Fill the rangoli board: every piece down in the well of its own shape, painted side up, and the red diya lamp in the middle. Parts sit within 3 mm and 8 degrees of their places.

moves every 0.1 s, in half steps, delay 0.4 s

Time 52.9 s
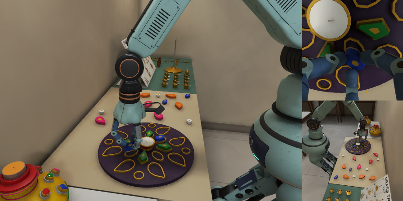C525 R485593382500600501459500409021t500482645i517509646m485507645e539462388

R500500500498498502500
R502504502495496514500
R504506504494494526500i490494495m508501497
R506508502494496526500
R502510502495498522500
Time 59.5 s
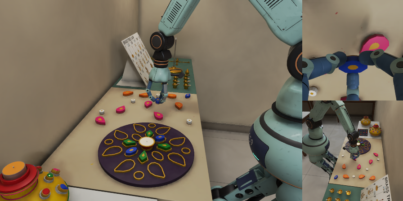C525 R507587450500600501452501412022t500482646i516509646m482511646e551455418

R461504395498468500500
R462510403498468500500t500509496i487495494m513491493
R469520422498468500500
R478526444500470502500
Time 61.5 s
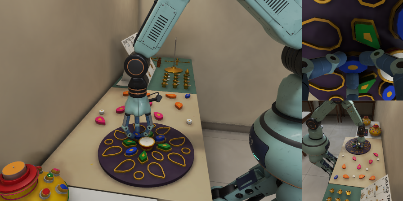C525 R489597403500600500512500401022t500482646i516509646m482510646e538462398

R500498500t500499500i499500500m501500500
R500496500t500498500i502501500m498501500
R500494500t500496500i503502500m497502500
R500488500
R502478502
R511466515500508500500t500498500i502501500m500499500
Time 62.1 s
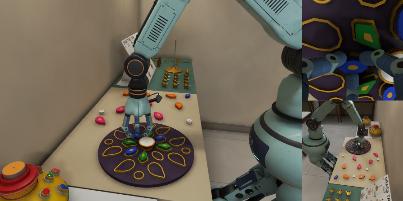C525 R489597403500600500512500401025t500481646i517510646m481511646e538462399

R522460534500516500500m501500500
R538466561500524500500t500498500
R552478584500530500500m500500501
R560490596500534500500i501500501
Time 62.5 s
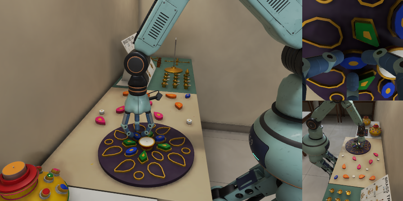C525 R489594403500600500512500401030t500478646i519511646m478512646e540461398

R565498603500534498500
R565500603502534498500
R563500603502534500500
R563500603500532500500
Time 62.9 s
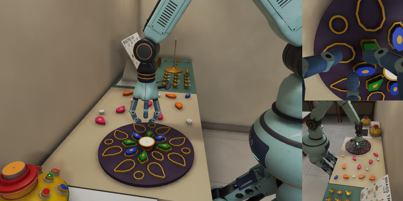C525 R497587416500600500494500400032t500476646i520512646m479512646e547454404

R565500603500534498500
R565500603502534498500
R563500603502534498500
R565500605502534500500
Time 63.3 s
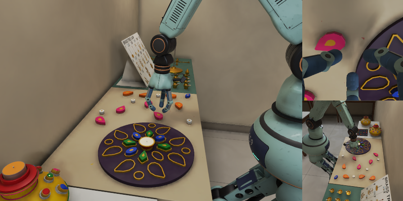C525 R512587439499600500468500405033t500475646i521512647m479512647e553451415

R565500605502534500500
R565500603500534498500
R565502603500534498500
R561506598502534500500
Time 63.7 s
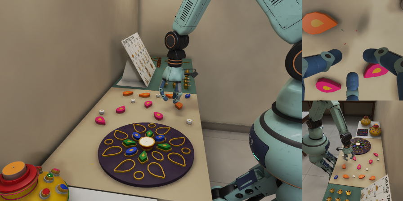C525 R528587464500600500442499419033t500475646i521512647m479512647e561452429

R558514590502534500500
R547524573502534498500
R533532552502532498500
R516530527502526500500
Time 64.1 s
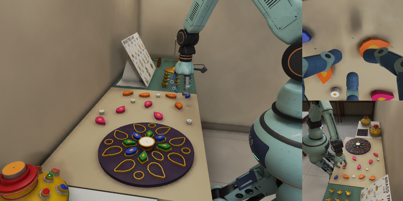C525 R543587487500600499423499436033t500475646i521512647m479512647e567456442

R505524510500520500500
R502514502
hold
hold
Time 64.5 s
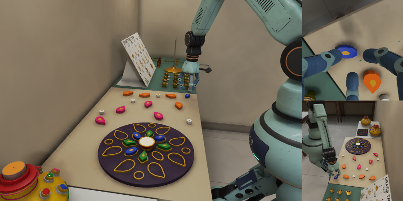C525 R552593501500600500409500458033t500475646i521512647m479512647e569462451

hold
R500510500500498500500t500498501i501501500m499501500
R498522500500496500500
R498522500t500499500
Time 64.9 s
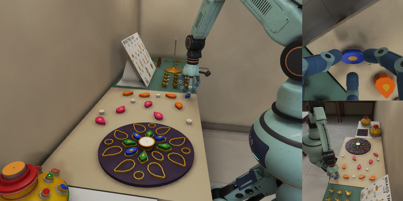C525 R552595502500600500407500463033t500475646i521512647m479512647e569463452

R500518500502498500500
hold
R500504498m500500499
hold
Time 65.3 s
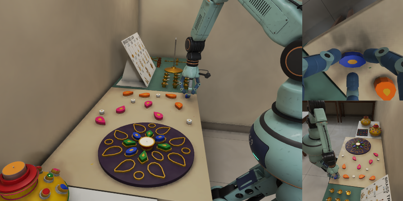C525 R552599502500600500408500462036t500474647i522513647m478513647e568466453

hold
Rt500504500i495497500m504498500
R500502500
Rt500504500
Rt500504500i495497499m504497500
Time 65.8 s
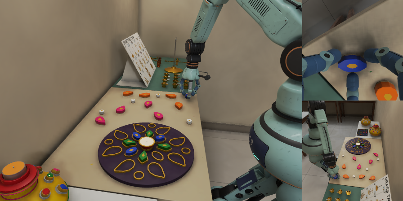C525 R552600502500600500408500461036t500474646i522513647m478513646e568466454

Rt500504500i495497500m504497500
R500498500t500501500i498499499m501499499
R500490500t500504498i493496497m506496497
R500478498t500508496i488493494m512494494
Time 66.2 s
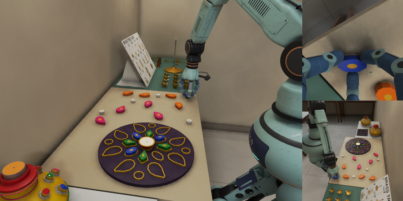C525 R552600502500600500408500461026t500479647i517510647m482511647e568466454

R495460490500494500500t500511495i486492493m514492493
R490446473498486500500i487493493
R480450441498478500500
R468464412500472500500
R459480393500470500500m514493493
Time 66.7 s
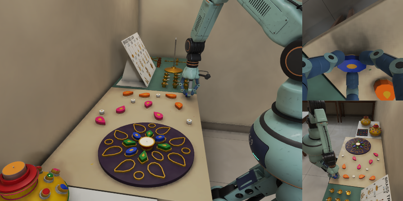C525 R552597501500600501408500461023t500480646i516509647m482510646e569463451

R458492385500470500500
R458500383498470500500
R458500385498470500500
R458500385498470500500
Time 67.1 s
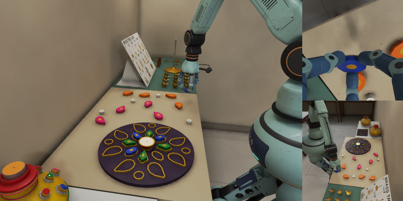C525 R548588489500600500415500447023t500480646i515509646m482510646e568455442

R458500383498470500500
R458500383500470500500
R458500385500470500500
R458500383498470500500
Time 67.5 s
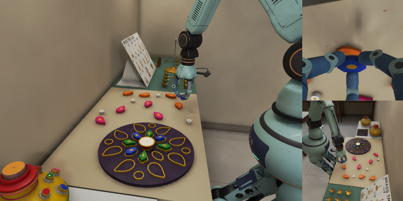C525 R538587464500600501429500429022t500480646i515509646m482510646e564449428

R458502387498470500500
R458500387498470500500
R458500383498470500500
R458500383498470500500
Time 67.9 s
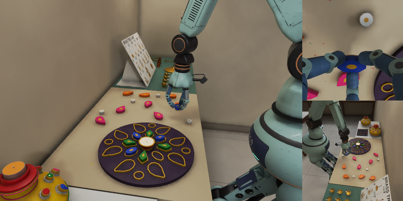C525 R529587438500600501448501415022t500480646i515509646m482510646e560446414

R456502383498470502500
R458504387498470502500
R461508395498470500500
R470518416498470500500
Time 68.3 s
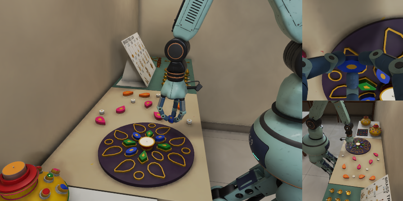C525 R519587410501600501471501404022t500480646i515509646m482510646e555446399

R476526436498470500500
R484526463498476500500
R493522483498484500500
R498514496
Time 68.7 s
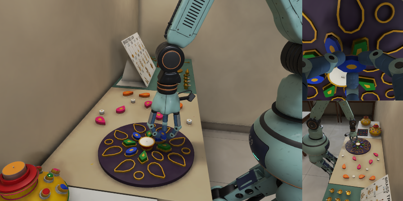C525 R510588386500600501495501400022t500480646i515509646m482510646e550450389

R500504500498498502500
Ri488495494m514492493
R500500502500500500500
hold
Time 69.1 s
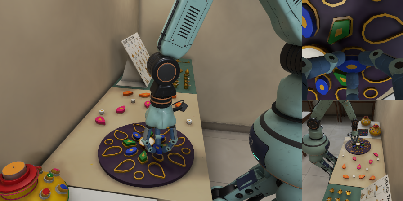C525 R507593379501600501510500400022t500480646i515509646m482510646e547453386

R500500500
hold
R502504500500494500500
R502510500500490500500
